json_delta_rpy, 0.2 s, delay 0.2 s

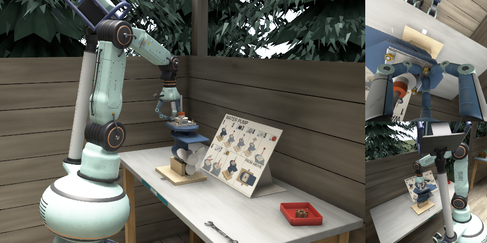R 305 133 988, 1 -1 -100, 13 99 0, 21, tips 0 -19 132, 16 9 132, -16 9 132. Base. Camera -430 -1376 1313, 46 87 -20, 88 -47 0

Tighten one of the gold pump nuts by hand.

{"arm": {"position": {"x": -13.5, "y": -4.7, "z": 17.0}, "rotation": {"roll": 0.3, "pitch": 0.4, "yaw": 9.3}}}
